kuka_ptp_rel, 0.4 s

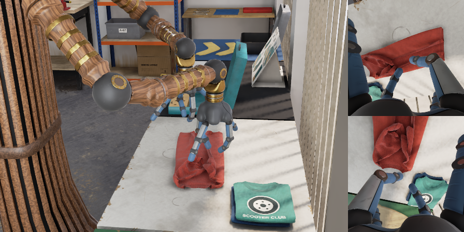R joints 36 46 -90 89 46 -89 83, 642 -84 157, 0 0 -100, 87 -49 0, 30, tips 0 -25 179, 146 0 158, 0 25 179, -146 0 158. L joints 57 53 -112 112 48 -87 4, 516 158 173, 0 0 -100, -50 87 0, 34, tips 0 27 179, 146 0 158, 0 -27 179, -146 0 157. Torso joints 609. Base. Camera 716 -1584 911, -13 91 -39, 99 13 -3

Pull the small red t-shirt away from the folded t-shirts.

R: PTP_REL {A1 0.03, A2 0.09, A3 -0.07, A4 0.06, A5 0.09, A6 0.01, A7 0.06}
R: GRIP(30.2)
L: PTP_REL {A1 -0.18, A2 0.30, A3 -0.16, A4 -0.04, A5 0.19, A6 0.29, A7 0.23}
L: GRIP(33.8)
SET_torso({t1 -39.6})
